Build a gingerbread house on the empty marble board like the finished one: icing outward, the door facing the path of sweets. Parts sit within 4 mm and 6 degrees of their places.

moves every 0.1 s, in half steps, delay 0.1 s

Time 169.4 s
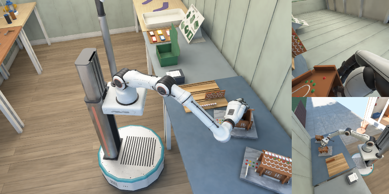C543 R632769495573550546509425566019t521544676i534584678m509584677r486559582l469558574e512712496

R497496500i500503500m500503500r500500506l501500505
R496484489t500495500i499506500m500507500r500499504l500501504
R494472478r500500503l500500502
R492462471i500504500r500500503
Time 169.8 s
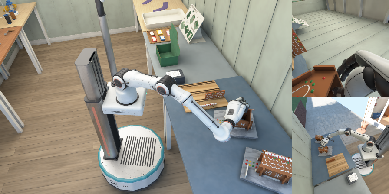C543 R632768494574550546509425566029t521541676i534592678m509592678r486557590l469557581e512712496

R491458475498500499500l501499501
R487442500491498498500r500500502l501499501
R481430531484494498500l501499501
R473432565477492497500l501499501
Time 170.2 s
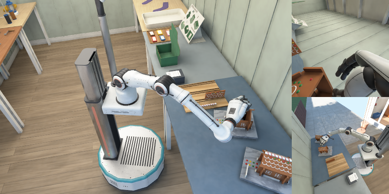C543 R631759490574551545509427568038t521537676i534596678m509596678r486557593l469556583e510708495

R461450586471490498500
R455472597470488497500
R453490600470488497500
R455504601468488498500
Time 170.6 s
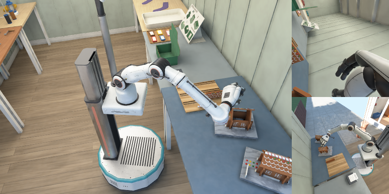C543 R623749506572557539502442581038t521537676i534596678m509596678r486556594l470555584e504684506

R454512599468488498500
R454522599471488498500
R455528597471488498500
R455536594471488498500
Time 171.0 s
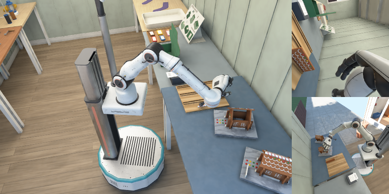C543 R614752528571563530494462592038t521537676i534596678m509596678r486556594l470555584e496668519

R458540591471488498500
R458548587473488499500
R461554581473490499500
R470552558478492499500
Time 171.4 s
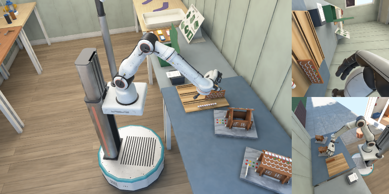C543 R605762548571568521486484598038t521537676i534596678m509596678r486556594l470555584e490660531

R481540538486494499500
R491520515493496500500
R495504504
hold
